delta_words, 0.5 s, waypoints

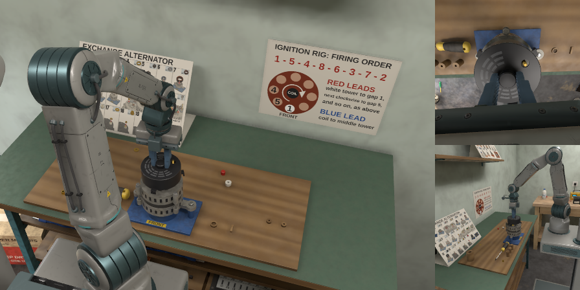R -116 866 890, 0 100 0, 98 0 -20, 27. Base. Camera 1087, 3 67 74, 100 -4 0

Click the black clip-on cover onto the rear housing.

R right 1 down 12 close 13 B500500500
